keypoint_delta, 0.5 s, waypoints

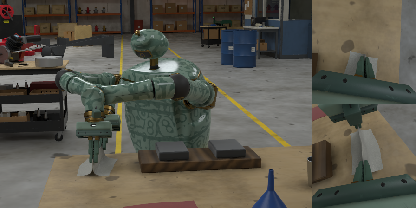R -197 471 1757, -4 72 -69, -100 0 5, 3. L -209 470 1595, -1 91 -42, -100 1 3, 3. Camera 1402, 0 18 98, 100 2 0

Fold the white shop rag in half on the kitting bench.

R545465498504499500495499500 L544465497504499501495499501
